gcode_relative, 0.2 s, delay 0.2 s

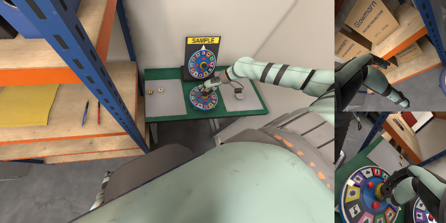R 350 -395 373, 0 0 -100, 49 87 0, 17, tips 9 24 104, 21 54 105, 5 53 105. L 177 243 81, 0 0 -100, -100 0 0, 81, tips 13 10 103, 18 -89 104, 3 -90 105. Base. Camera 100 -31 904, 39 -22 -89, -42 -91 4

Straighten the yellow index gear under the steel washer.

T1 G91 G1 X-0.7 Y0.7 Z-0.7 A0.2 B-0.1 C-13.3 S1.8
T1 M100 (thumb) 1.0 0.4 -0.2
